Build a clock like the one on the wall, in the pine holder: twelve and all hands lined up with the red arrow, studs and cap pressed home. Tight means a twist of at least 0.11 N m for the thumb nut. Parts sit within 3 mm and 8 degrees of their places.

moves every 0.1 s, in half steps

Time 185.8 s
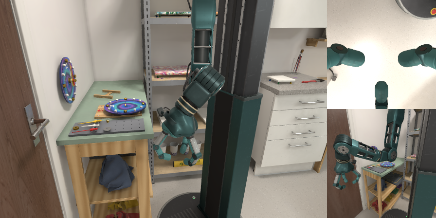C522 R515591379500600500599500513047t500468637i527516637m473516637e538551445

hold
hold
hold
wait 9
R486502515500506500500
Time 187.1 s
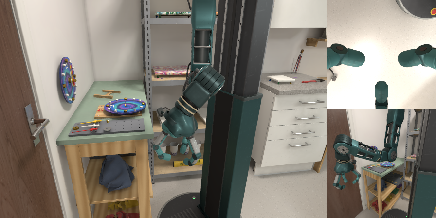C522 R515591379500600500599500513047t500468637i527516637m473516637e538551444

R470506533500512500500
R450510555500520500500
R433512575500528500500
R422514586500532500500
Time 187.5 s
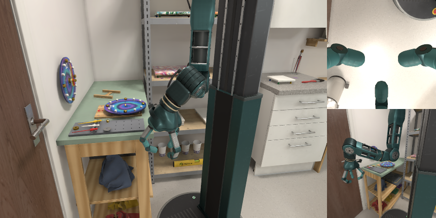C522 R505593390500600500600500498047t500468637i527516637m473516637e537552452

R418516591500532500500
R418516591502534501500
R418516591502534501500
R416516590500532503500
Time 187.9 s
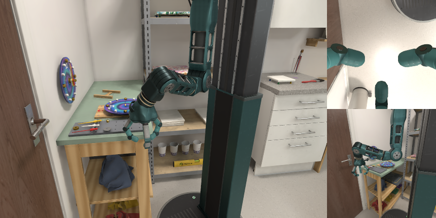C522 R485596413501600499595499470047t500468637i527516637m473516637e539552459

R416516590500534503500
R416516590502534501500
R415516591502534501500
R415516591503534502500
